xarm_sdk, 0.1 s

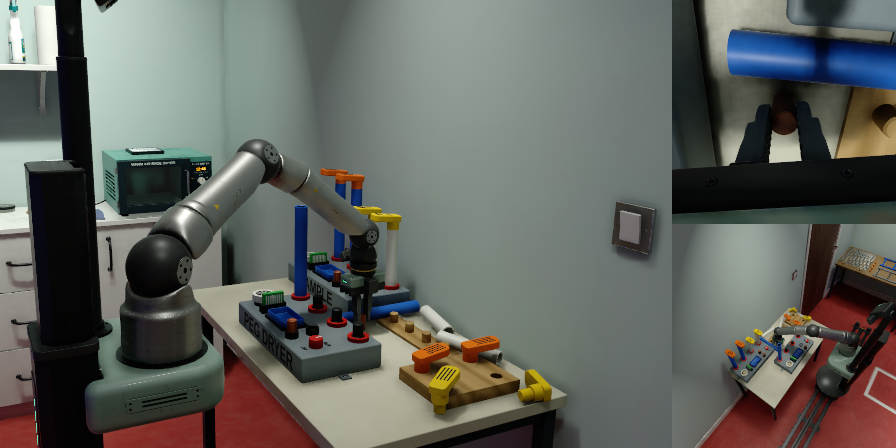R 615 257 34, 0 0 -100, 99 14 0, 21. Base. Camera -239 -1198 662, 46 86 -22, 89 -47 2
arm.set_servo_cartesian([615.1, 256.6, 33.7, 179.8, 0.0, 98.3])
arm.set_gripper_position(161)
base.move(0.0, 0.0, 0.0)

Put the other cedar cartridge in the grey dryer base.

arm.set_servo_cartesian([614.2, 254.7, 42.7, 179.8, 0.0, 98.8])
arm.set_gripper_position(131)
base.move(0.0, 0.2, 0.0)
